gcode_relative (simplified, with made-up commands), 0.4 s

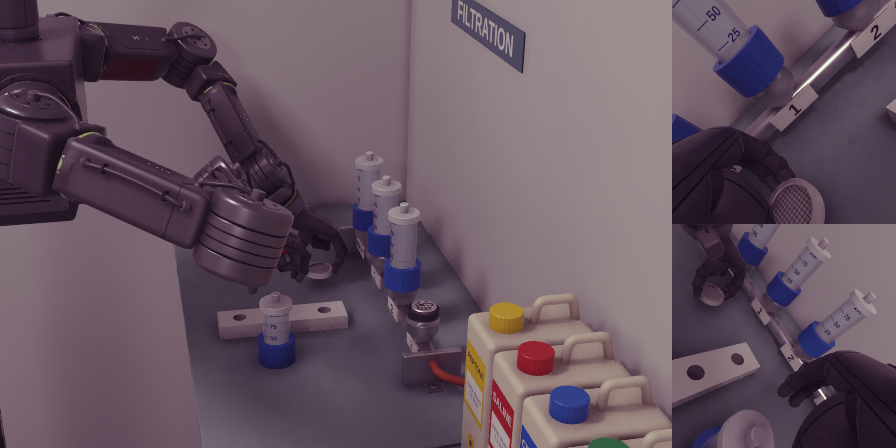R 388 -62 140, 0 0 -100, 92 38 0, 64, tips 12 1 105, 20 78 106, 6 77 105, -8 34 55, -18 33 49. L 500 172 37, 1 0 -100, -100 2 -1, 42, tips 13 -12 104, 20 -65 105, 5 -66 105, -8 -34 50, -18 -33 45. Base. Camera 203 -1435 846, 18 90 -41, 98 -20 0

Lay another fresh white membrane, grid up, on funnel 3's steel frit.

T1 G91 G1 X0.0 Y0.0 Z0.0 A0.0 B0.0 C0.0 S64.1
T2 G91 G1 X-1.7 Y-67.2 Z59.4 A0.1 B0.8 C-8.8 S27.0
T2 M100 (ring) 0.1 -0.8 -2.4
T2 M100 (little) -0.3 -1.1 -1.9
